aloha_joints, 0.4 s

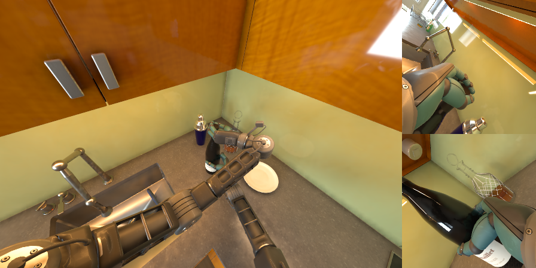R joints 53 -14 -85 28 -138 -25 -74, 616 274 123, -4 100 0, 100 4 1, 78, tips 15 4 124, 22 102 125, 4 94 126, -13 96 122. L joints 49 -11 -16 63 -87 -116 153, 633 284 346, 54 83 -16, 84 -55 -1, 0, tips 16 -42 122, 24 -56 123, 7 -58 124, -10 -46 59. Torso joints 489. Base. Camera 225 50 742, 57 44 -70, 61 -79 0
[0.848, -0.189, -0.276, 1.098, -1.523, -2.017, 2.671, 0.00, 0.016, -0.042, 0.122, 0.024, -0.056, 0.123, 0.007, -0.058, 0.124, -0.010, -0.046, 0.059, 0.932, -0.250, -1.489, 0.493, -2.406, -0.441, -1.299, 0.82, 0.015, 0.004, 0.124, 0.022, 0.102, 0.125, 0.004, 0.094, 0.126, -0.013, 0.096, 0.122, 0.489, 0.000, 0.000, 0.000]

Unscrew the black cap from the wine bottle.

[0.854, -0.191, -0.273, 1.090, -1.522, -2.022, 2.683, 0.31, 0.015, -0.023, 0.123, 0.024, -0.073, 0.125, 0.007, -0.072, 0.125, -0.010, -0.044, 0.062, 0.931, -0.250, -1.484, 0.492, -2.403, -0.435, -1.302, 0.66, 0.019, 0.051, 0.114, 0.020, 0.081, 0.129, 0.004, 0.080, 0.124, -0.013, 0.091, 0.122, 0.489, 0.000, 0.000, 0.000]
